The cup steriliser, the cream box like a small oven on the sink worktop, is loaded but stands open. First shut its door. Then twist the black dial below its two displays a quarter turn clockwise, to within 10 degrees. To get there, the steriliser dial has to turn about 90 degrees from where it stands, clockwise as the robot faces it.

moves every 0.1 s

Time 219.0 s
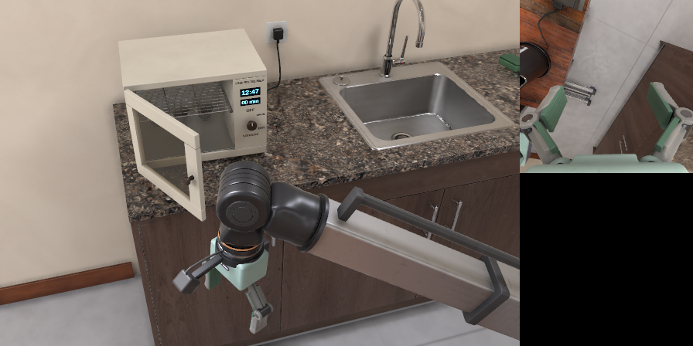C538 R491673383491600500432494574096e519628382

hold
B505500500
B517500500
B533500500
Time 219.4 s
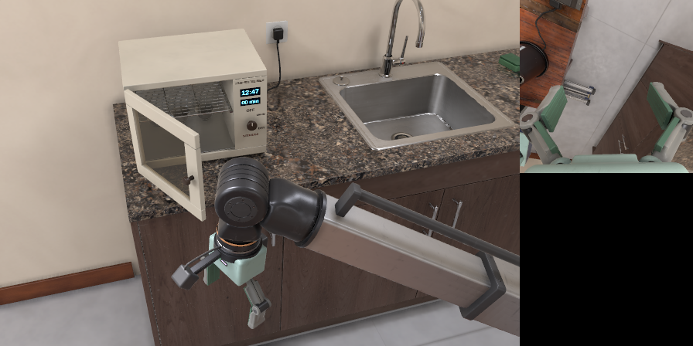C538 R490673387491600501432494573096e518628385

B546499500
B553499501
B554500501
B549499500
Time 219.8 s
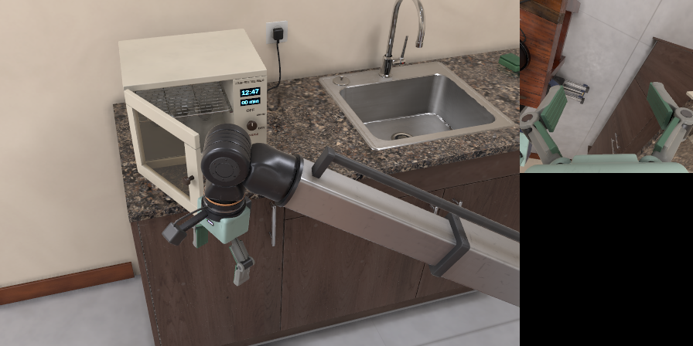C538 R483674409491600500432494573096e512628405

B538499500
B522500500
hold
hold
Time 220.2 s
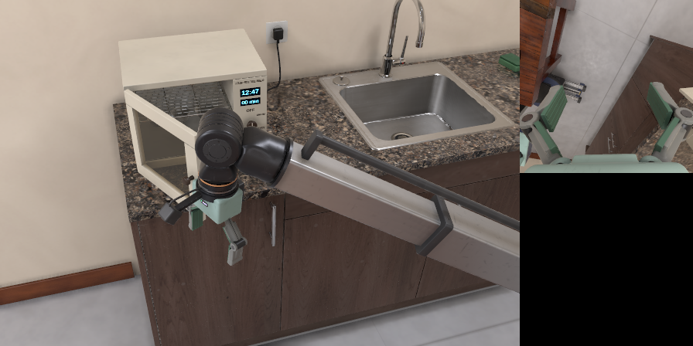C538 R482673417491600500432494573096e509628416

hold
hold
hold
hold
R497502510501503503460
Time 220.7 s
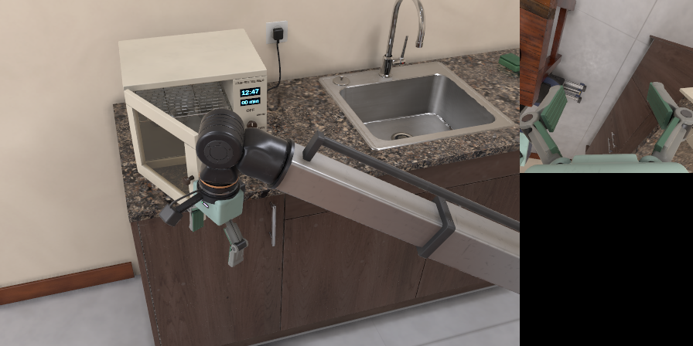C538 R482673416491600500432494573096e509628415

R494504521503507507460
R490506534504511511460
R487507543505513514460
R486507549506515516460
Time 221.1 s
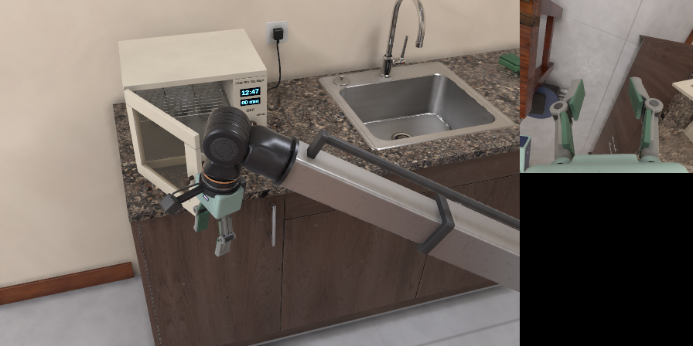C538 R479675425482598505441485579056e512630421

R485508553506516517460
R484509556507516518460
R483509558507516519460
R483509558507515520471
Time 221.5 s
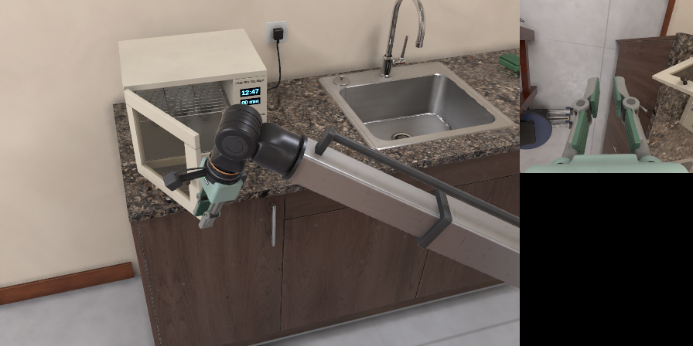C538 R474678442466592516460470586016e516636431

R483509559508514521500
R483509560508513521500
R483509561508513521500
R483509560508512522500
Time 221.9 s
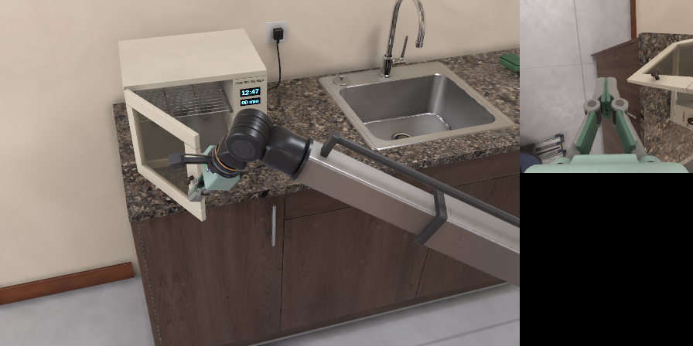C538 R468681461449581530482456588000e520644441

R483509560508511522500
R485508555508509520500
R487507550507507518500
R489506541506505515500
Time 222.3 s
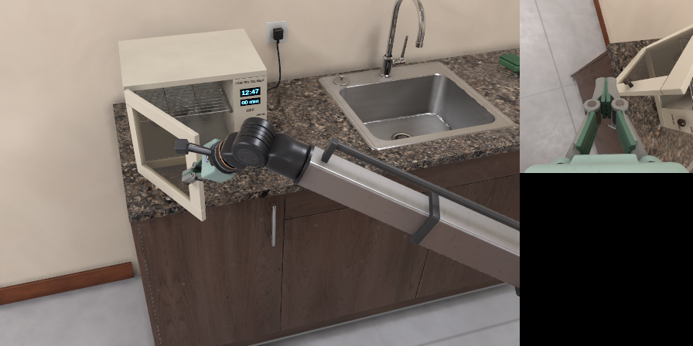C538 R463683480437565542502448585000e522655451

R491504532505504512500
R494503521503502508500
hold
hold
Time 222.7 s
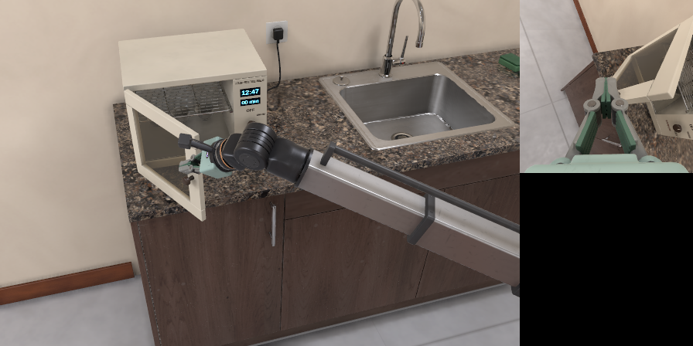C538 R460685488432557546510445583000e522660456

hold
hold
R493504510500501500500
R486508522501502500500
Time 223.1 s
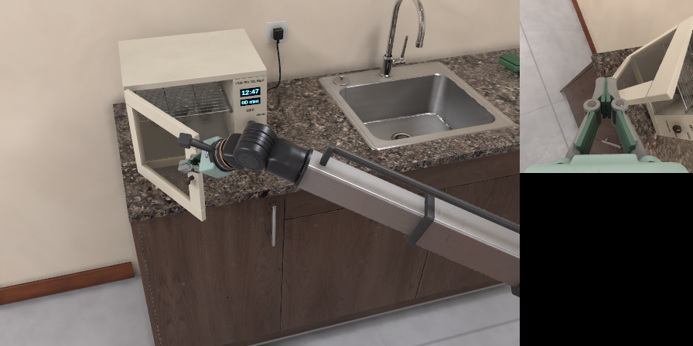C538 R460685489432556547511445583000e522661456

R480512536501502501500
R479514544501503501500
R486513547500503501500
R494511546500504501500
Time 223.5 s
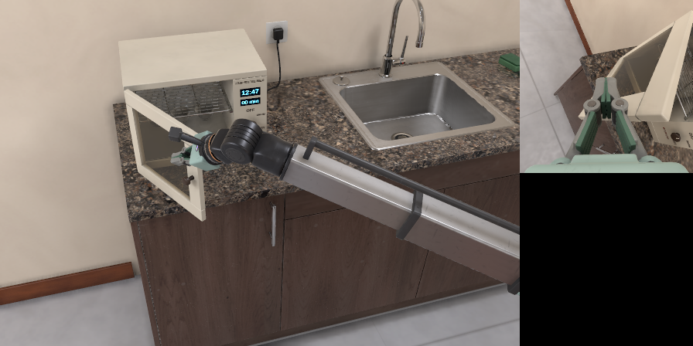C538 R453689503433555549514444582000e515664466

R509507541
R521504537500503500500
R531502536499502500500
R536500540498502500500
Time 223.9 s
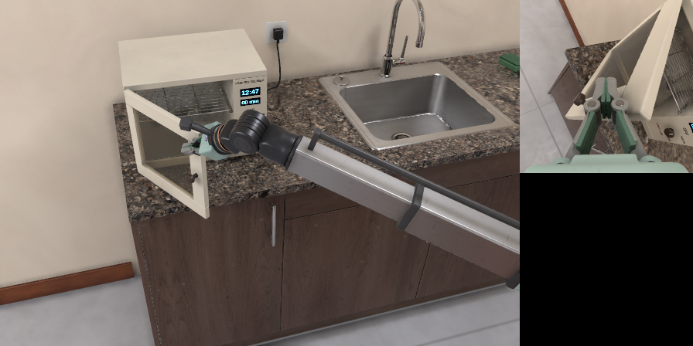C538 R460690515434555551517445582000e519666476

R538500545498502501500
R537500549498502501500
R534500552498502502500
R531500554498502502500
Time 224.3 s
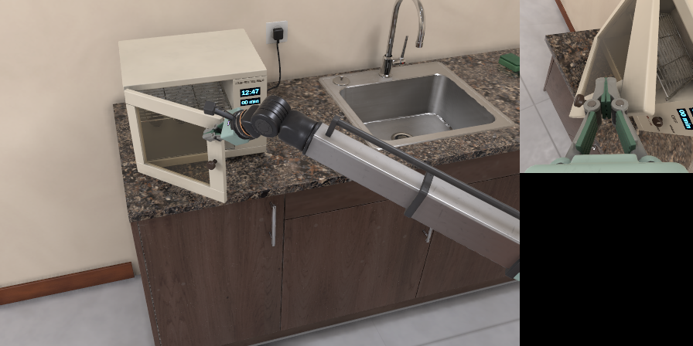C538 R471691531434556551519447583000e529666490

R527500557498502502500
R523500559
R518500560498502502500
R514500562
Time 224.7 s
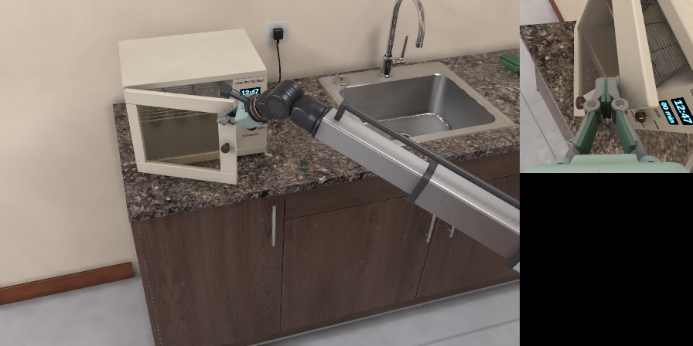C538 R478691550434555551522449583000e536666506

R509500562499501502500
R505500561499501502500
R501500555499501502500
R498500549499501502500
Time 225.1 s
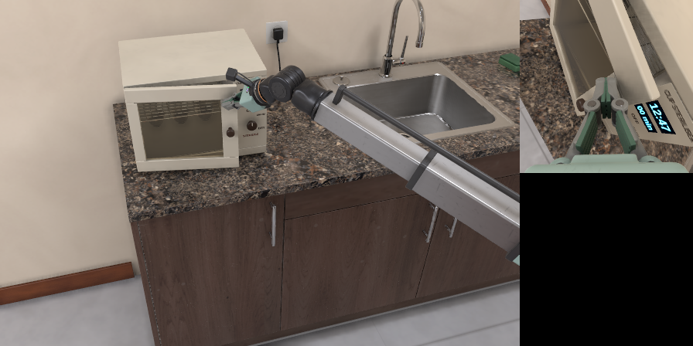C538 R480690568433555551524451584000e537666524

R496500540
R496500531
R497500519500500501500
R499500508
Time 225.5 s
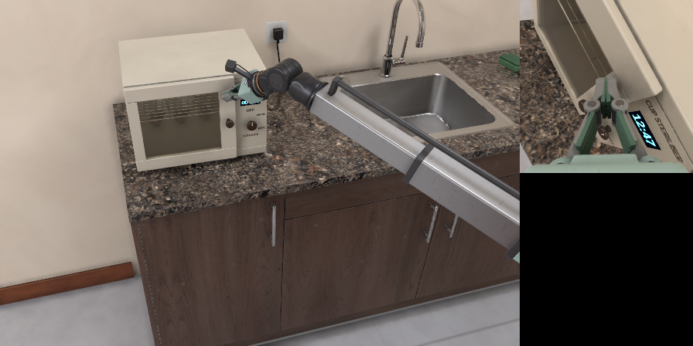C538 R478691578433554551524451584000e536666534

R503503492500499500500
R506505478499498500500
R507507470
R507506470499498500500
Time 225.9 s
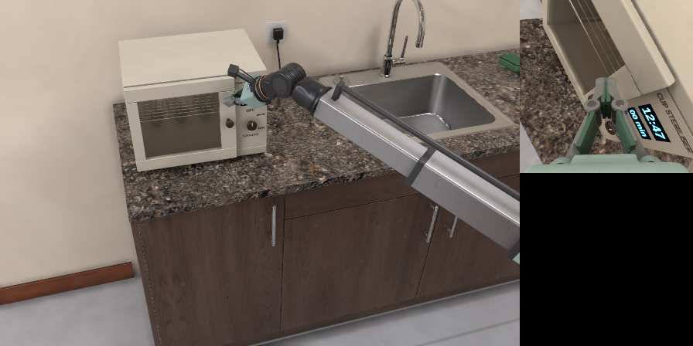C538 R480692572432554549523452585000e538668531

R505505478
hold
hold
hold
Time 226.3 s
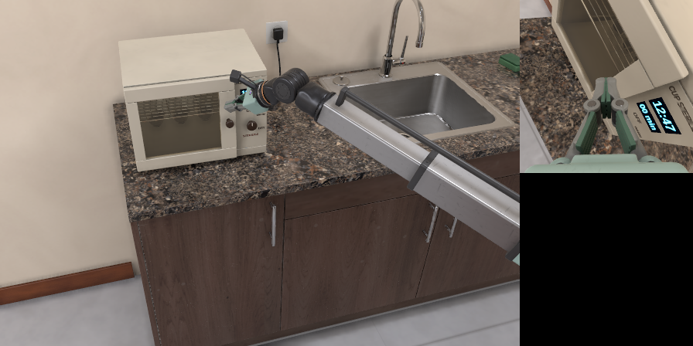C538 R481693568432555548522452585000e540669526

hold
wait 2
R501503499502495503540
R503505498504491506540
R505509498507487511540
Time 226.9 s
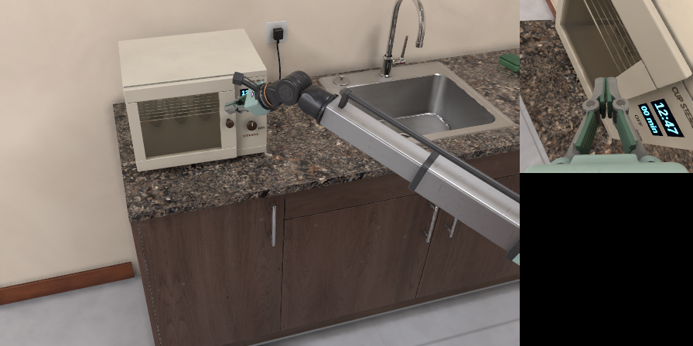C538 R481694567427551546519451585008e542670527

R507510498509487514540
R509513498511488517540
R510514499513491518521
R511515499514496519500
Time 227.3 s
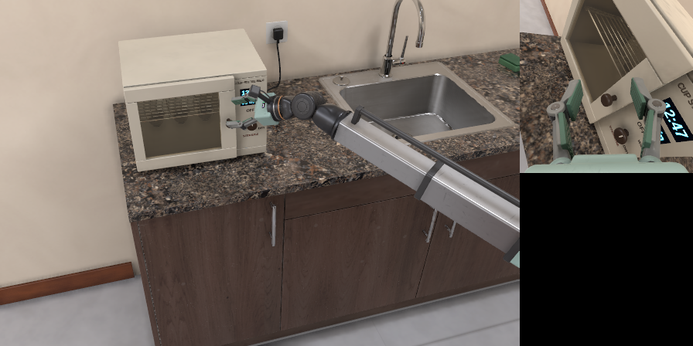C538 R484698566414531540518444581061e551683528

R512517500515501519500
R514518501515506518500
R515520503514510517500
R515521504513515515500
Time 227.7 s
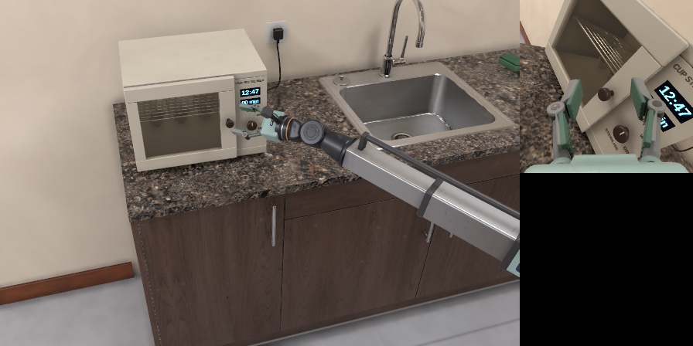C538 R488704567413507549534437570061e557701525

R515522504512517513500
R514521504512519512500
R513521505511520510500
R513521507509522508500
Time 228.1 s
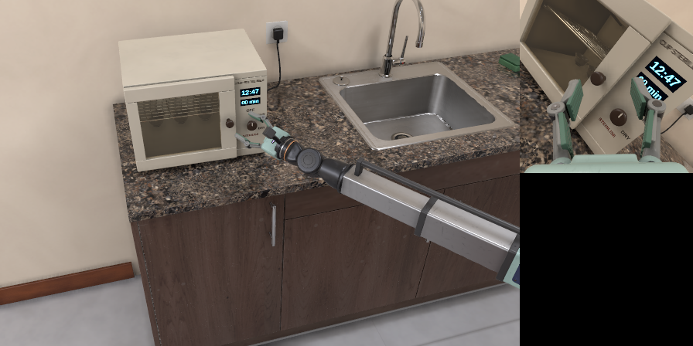C538 R492710568425489565555435552061e556716517

R513521509507524506500
R512521509505525503500
R511519510502525501500
R509518512499525498500
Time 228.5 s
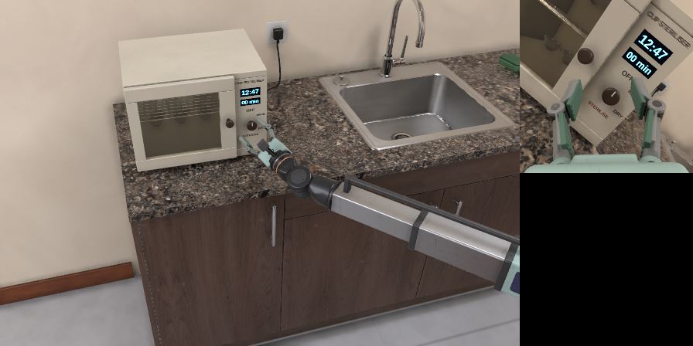C538 R496716571445482582569435532061e549726512

R506515513496524496500
R504512514493523493500
R502509514491521492500
R500507512490517492500
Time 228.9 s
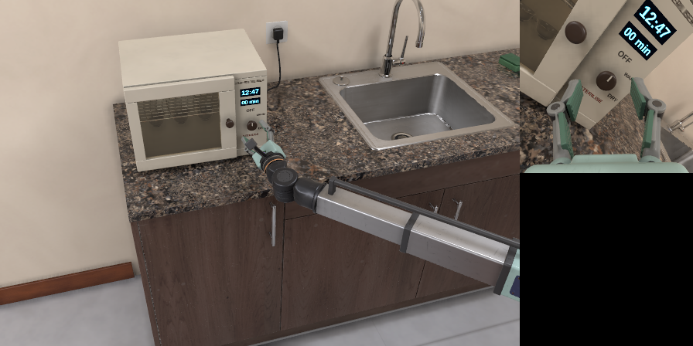C538 R497720576466491594571432519061e539726510

R498505511491514492500
R497503516493509494500
R495501521
R495500523498502499500
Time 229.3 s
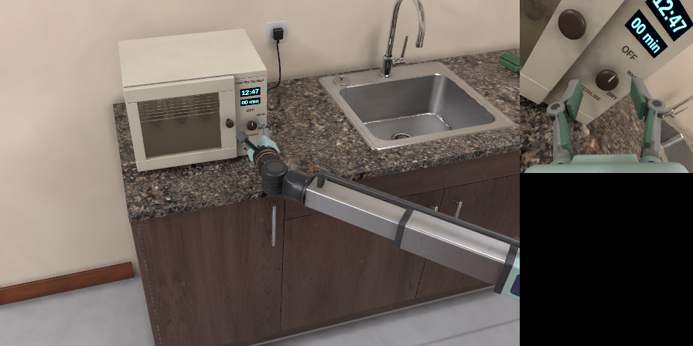C538 R496721581475500597568429517061e532722512

R495500522
R496499515
hold
hold
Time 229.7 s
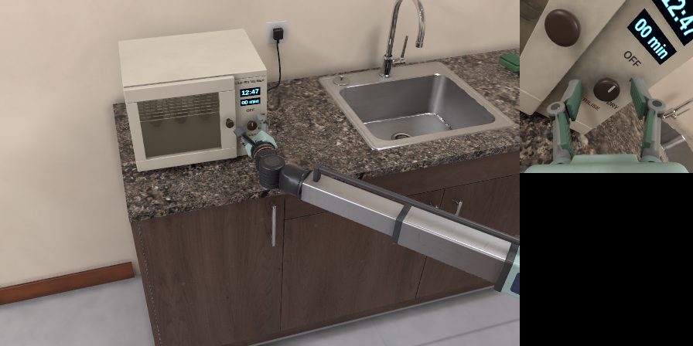C538 R495721586476500597569429517061e530721517

hold
R500500500
hold
R500500500500500500463
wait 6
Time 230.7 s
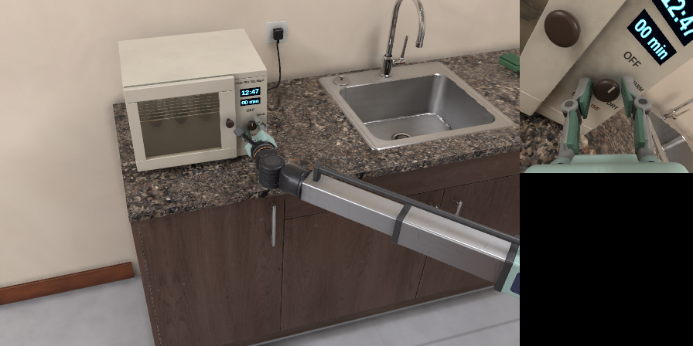C538 R495721586476500597569429517031e530721517

hold
R500500500499500502500
R500500500497500513500
R500500500493500528490
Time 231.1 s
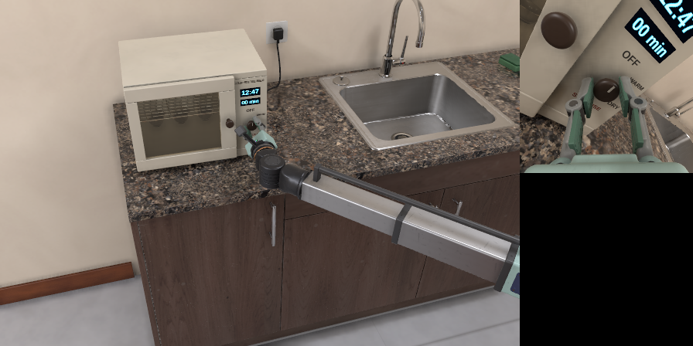C538 R495721586476500597573435519031e530721517

R500500500489500544500
R500501500486500555500
R500501500485500562500
R500501500484500566500
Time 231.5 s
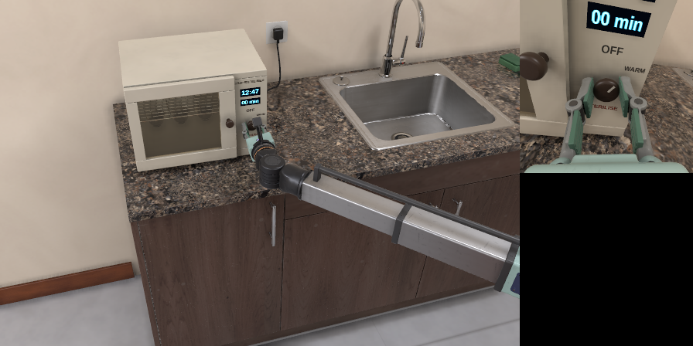C538 R495721586475500597596490524031e530721517

R499501500484500566500
R499501500485500563500
R499501500487500555500
R499501500489500544500
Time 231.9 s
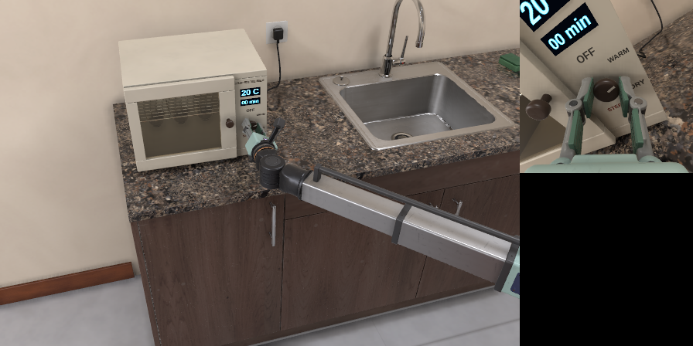C538 R495721586476500597581555520031e530722517

R499501500493500529500
hold
R499500500498500506500
hold
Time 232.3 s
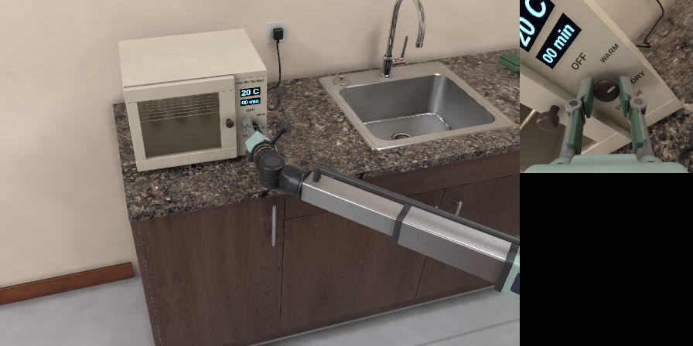C538 R495721586476500597569570517031e530722517

hold
hold
R499500500500500500529
hold
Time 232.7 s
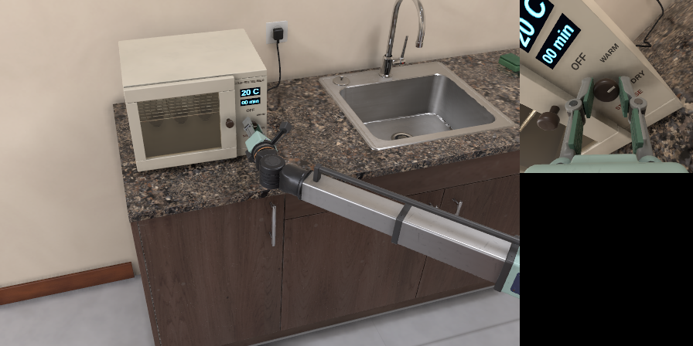C538 R495721586476500597568571517034e530721517

hold
hold
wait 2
R501500498
R503500487
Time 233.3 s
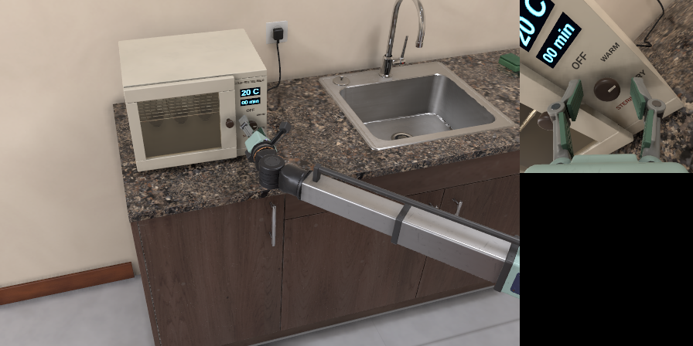C538 R495721586476500597568571517060e530721517

R507500473
R511500455
R515500443
R515500439
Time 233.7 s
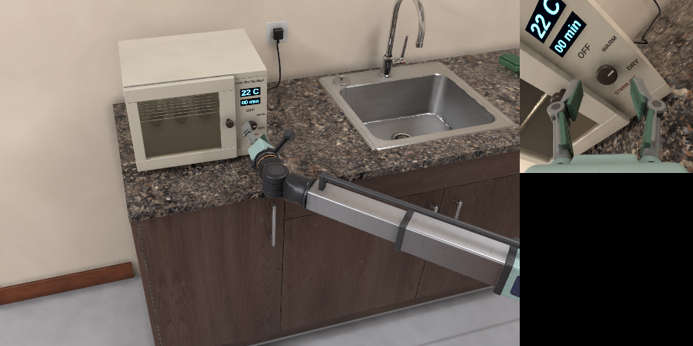C538 R498721574476500597569571517060e534722507

R514500443
R510500461
hold
hold
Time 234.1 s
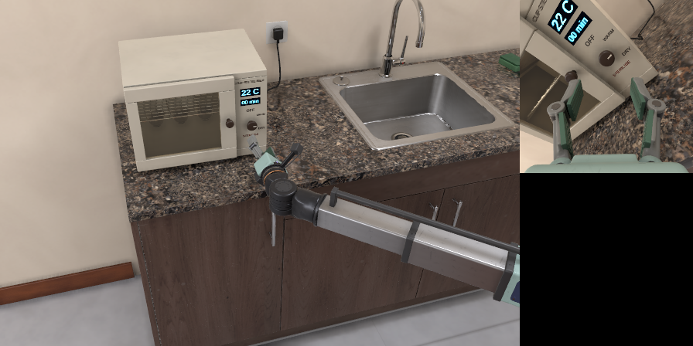C538 R502721560476500597569571517060e538722493

hold
hold
hold
hold
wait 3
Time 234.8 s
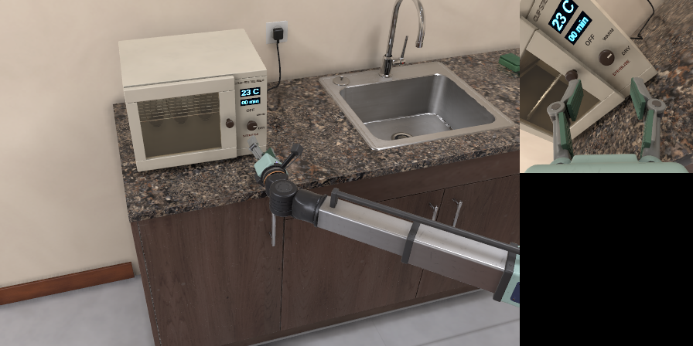C538 R502721559476500597569571517060e538722493

hold
hold
hold
hold
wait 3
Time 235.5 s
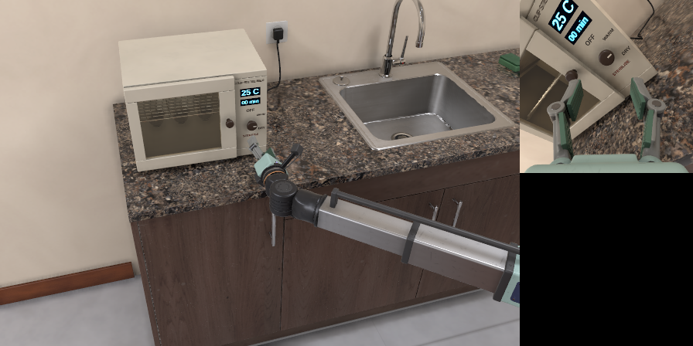C538 R502721559476500597569571517060e538722493

hold
hold
hold
hold
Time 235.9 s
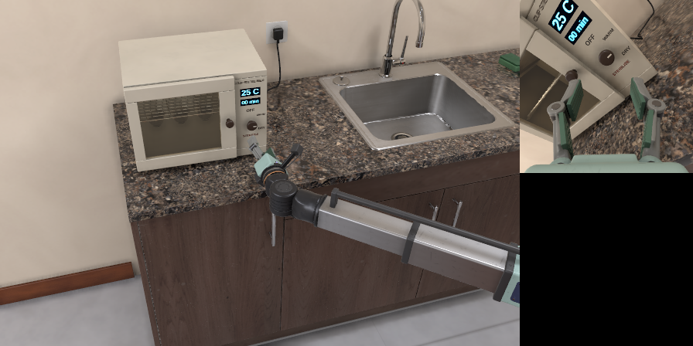C538 R502721559476500597569571517060e538722493

done
